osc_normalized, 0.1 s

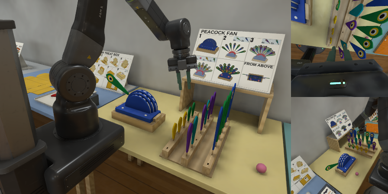R 404 -256 287, 0 -22 -98, 36 -91 20, 24. Base. Camera -319 -504 557, 79 47 -40, 53 -85 3

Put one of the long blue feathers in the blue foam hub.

[-0.040, -0.145, -0.004, 0.052, -0.015, -0.087, 0.57, 0.000, 0.000, 0.000]
